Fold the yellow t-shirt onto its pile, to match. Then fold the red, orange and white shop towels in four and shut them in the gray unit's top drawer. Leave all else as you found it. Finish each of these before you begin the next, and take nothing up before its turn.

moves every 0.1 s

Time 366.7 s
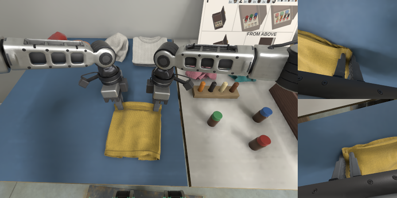C555 R508615323489598483498483401009e579546303 L476615324511598483501517599008e411537300 E500555

R500503499
hold
hold
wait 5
R501495497498500500500e502495501 L499495497497500501500
R501487495496500500500e502491502 L499487495495500501500
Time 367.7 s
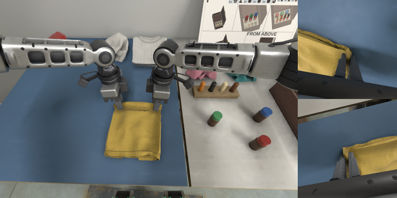C555 R508613322489598481498481402008e578545304 L476613323510598481501519598008e411536300 E500555

R501482495495500500500 L500481496495500500500
R500478496495499500500 L500478496496500500500
R501475495498499500500 L501476494
R502474494 L501474492500500500500
R502473493501500500500 L502473492501500500500
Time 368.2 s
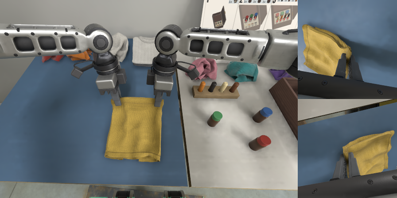C555 R509601319489597477499477403008e580540304 L476601320510597477501523597008e409532300 E500555

R502473493502500500500 L501473491501500500500e494483498
R502473493 L502473492501500500500
R502472493502500500500 L502472492502500500500
R503471497504500500500e509482499 L503471496504501500500
R505470500506500500500e508479499 L505470500506500500500
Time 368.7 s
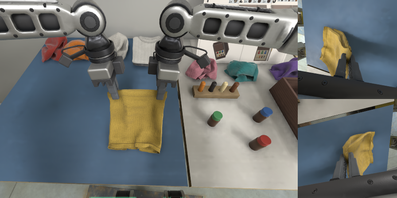C555 R510586317489598483499483401008e585532304 L477586317510598483502517598008e406523298 E500555

R506469502507500500500 L506470501507500500500
R506469502507500500500 L506469502508500500500
R506469502508500500500 L506469502508500500500
R506470503508500500500 L506469503508500500500
R507474509510500499500 L506473509509500500500
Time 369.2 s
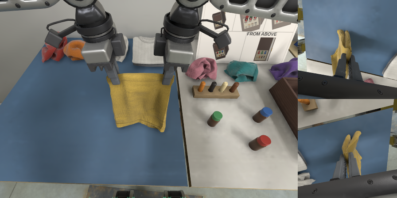C555 R513569318489599498499497400008e589522303 L481569318511599497501502600008e406515298 E500555

R506477516511500499500 L506477516511500500500
R506479519512500500500 L506479520512500500500e505485500
R506479520512500500500 L506479520513500500500e506485500
R506478519513500500500 L506479519513500500500e504486499
R506479520513500500500 L506479520513501500500
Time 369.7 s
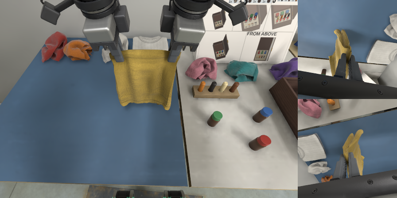C555 R516558328490597520499520402008e591515301 L484558328511597520501480598008e408507298 E500555

R505484525514500500500 L505484525513500500500
R505490529514500499500 L505490529514500500500
R505493531514500499500e502495498 L504493531514500500500
R505493532514500500500e502496498 L504492531515500500500
R505492531515500500500 L504492531515500500500
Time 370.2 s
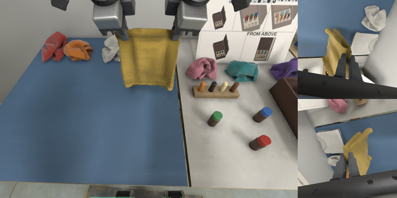C555 R519552344490589544499544410007e593512300 L486552344511589544501456590008e411505299 E500555

R504492530514500500500 L504493531514500499500
R502495528512500500500 L502495528512500499500
R501497525511500500500 L501497525511500500500
R500499523510500500500 L501499523510500500500
R501499523510500500500 L500499523510500500500
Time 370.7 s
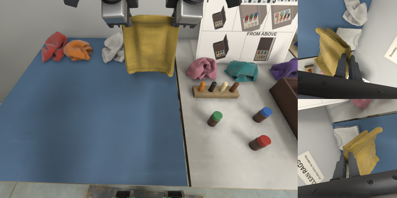C555 R520550358490578561499562421007e593514300 L487550358511579561501439579008e413506300 E500555

R501499524510500500500 L500498524510500500500e501501501
R500498523510500500500 L500498523510500500500
R500498523510500500500 L500498523510500500500
R500499521509500500500 L500499521509500500500
R501499513 L500499514506500500500
